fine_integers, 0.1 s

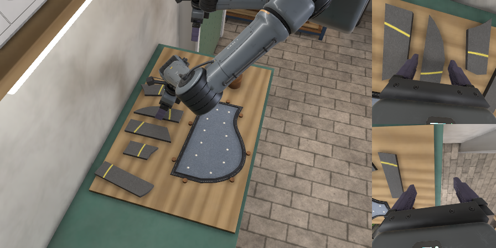R 502 -92 136, 4 3 -100, 40 -92 -2, 94. L 427 290 44, 32 9 -94, 28 -96 0, 76. Base. Camera -109 1064 1111, 31 -55 -78, -86 -51 3
50234,-9173,13567,-30507,-6355,-638,9400,42720,29029,4399,-30178,-4319,-5170,7616,0,0,0

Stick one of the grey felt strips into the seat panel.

50238,-9197,13562,-30506,-6355,-638,9400,42669,29066,3590,-30178,-4301,-5174,7616,-12,6,1
